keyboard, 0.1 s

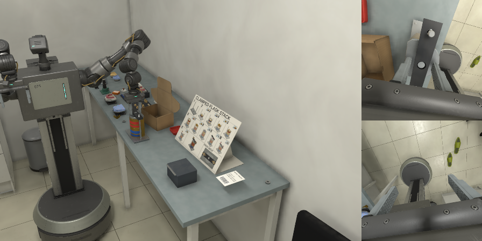R -833 688 1522, 0 100 0, -90 0 -44, 110. L -277 870 1788, 0 100 0, -89 0 -46, 45. Base. Camera 1039, 0 46 89, 100 1 0

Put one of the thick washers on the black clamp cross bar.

L> d9 r8 w7
